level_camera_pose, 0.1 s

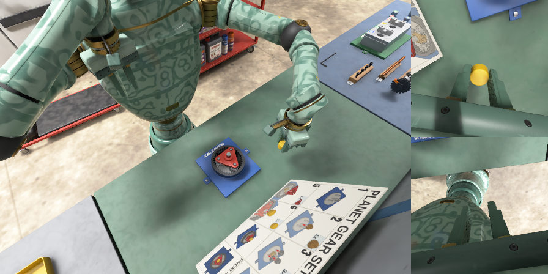R -227 366 402, 0 100 0, -73 0 -69, 27. L 231 574 337, 1 100 1, -14 -1 99, 27. Base. Camera 690, -4 84 55, 100 4 0
R443591351500600500427500431027 L558643334501600501486499599027 B500500500

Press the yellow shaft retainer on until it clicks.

L543642333501600500486500599000
